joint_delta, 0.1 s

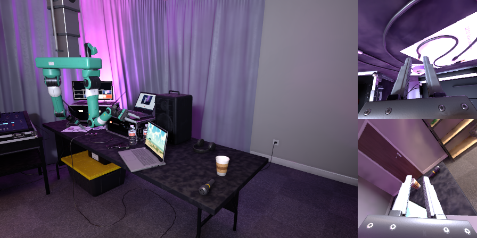R joints 102 -8 135 1 -45 -131, -91 -629 348, -20 -97 -14, -62 24 -75, 24. L joints 37 15 65 -141 58 113, 426 361 35, 65 -17 -74, 26 97 0, 25. Torso joints 326. Base. Camera -1265 -1360 688, 91 34 -24, 35 -94 1

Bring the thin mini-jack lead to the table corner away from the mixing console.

R500500500500501500500 L497511469504483490500 B500500500
